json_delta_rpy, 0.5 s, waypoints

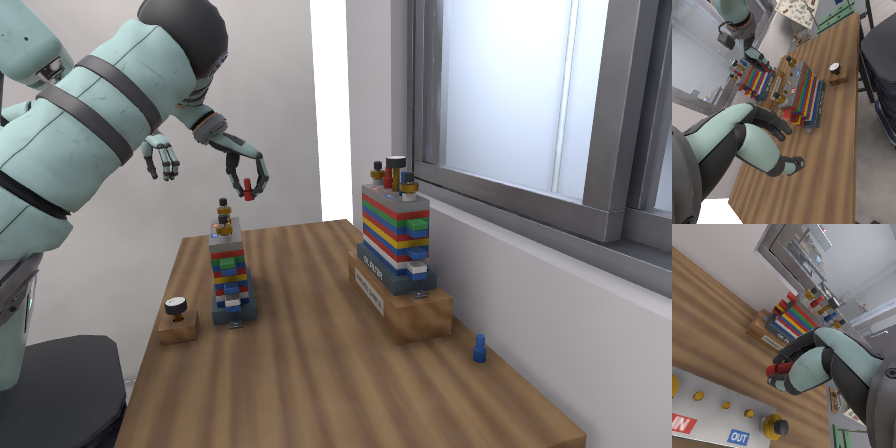R 478 62 1030, 0 0 -100, 85 -52 0, 12, tips 13 26 104, 20 50 105, 5 50 105. L 371 340 1042, 0 0 -100, -50 87 0, 34, tips 13 -16 104, 20 -62 105, 5 -63 105. Base. Camera 222 -668 1180, 50 82 -28, 84 -53 -5

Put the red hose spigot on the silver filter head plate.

{"right": {"position": {"x": -24.5, "y": 69.8, "z": -32.0}, "rotation": {"roll": 0.3, "pitch": -0.2, "yaw": 13.8}, "grip": 0.00, "thumb": {"thumb_x": 0.4, "thumb_y": 9.2, "thumb_z": -2.5}, "index": {"index_x": -0.7, "index_y": -4.4, "index_z": -1.4}, "middle": {"middle_x": -0.2, "middle_y": -4.5, "middle_z": -1.9}}, "left": {"position": {"x": 0.3, "y": -0.3, "z": 0.3}, "rotation": {"roll": 0.1, "pitch": -0.1, "yaw": -0.1}, "thumb": {"thumb_x": 0.2, "thumb_y": -0.1, "thumb_z": 0.0}, "index": {"index_x": 0.0, "index_y": -0.1, "index_z": 0.0}, "middle": {"middle_x": 0.0, "middle_y": -0.1, "middle_z": 0.0}}, "base": {"forward": -0.1, "left": -0.1, "turn_left": 0.0}}
